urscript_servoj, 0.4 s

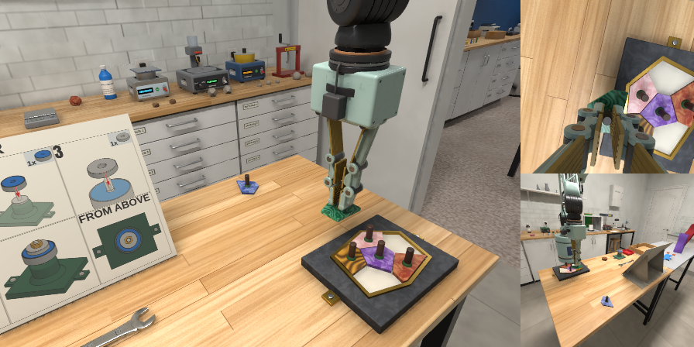R joints 15 34 112 -1 32 71, 719 -184 119, 3 -1 -100, -100 -9 -3, 11. Torso joints 144. Camera 390 223 446, 73 -49 -48, -57 -82 -3
servoj([0.2583, 0.5997, 1.9524, -0.0093, 0.5583, 1.2338])
rq_move(239)
set_torso([0.144])

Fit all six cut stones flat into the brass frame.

servoj([0.2559, 0.5129, 2.1725, 0.0061, 0.4590, 1.4698])
rq_move(255)
